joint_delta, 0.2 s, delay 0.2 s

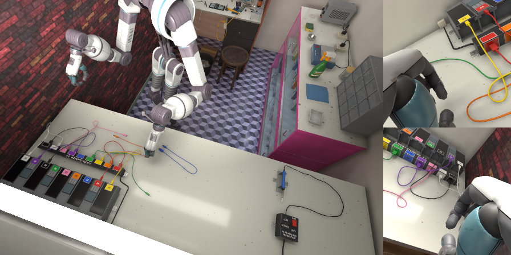R joints 25 5 -17 128 11 -107 5, 547 -53 200, 0 0 -100, 94 34 0, 2, tips 24 42 133, 27 75 135, 9 54 93. L joints -2 24 26 120 19 -83 24, 483 537 72, 5 -7 -100, -83 -55 -1, 10, tips 24 -37 134, 26 -79 135, 8 -54 93. Torso joints 568. Base. Camera 647 985 1102, -37 -34 -86, -73 68 5

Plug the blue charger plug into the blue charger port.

R500500499500499500500499t500499500i500499499m499500500 L405540579457694597323499t500500500i500500500m500500500
